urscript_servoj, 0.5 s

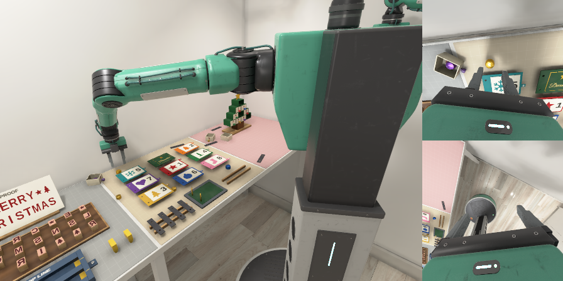R joints 129 58 -107 112 -66 98 -128, 492 -302 1245, 0 0 -100, 0 -100 0, 110. L joints 95 108 -130 69 101 -57 -2, 182 859 829, -1 0 -100, 64 -77 -1, 44. Torso joints 699. Base. Camera -631 201 1366, 88 20 -43, 20 -98 -6
servoj([2.2478, 1.0177, -1.8762, 1.9510, -1.1466, 1.7035, -2.2341]) # right
rq_move(0) # right
servoj([1.6641, 1.8888, -2.2641, 1.2124, 1.7680, -1.0034, -0.0321]) # left
rq_move(154) # left
set_torso([0.699])
set_base([0.000, 0.000, 0.0000])

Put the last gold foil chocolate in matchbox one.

servoj([2.2473, 1.0165, -1.8764, 1.9498, -1.1466, 1.7032, -2.2343]) # right
servoj([1.7009, 1.8556, -2.3544, 1.1536, 1.8284, -0.9642, -0.0787]) # left
set_base([0.000, 0.000, -0.0006])
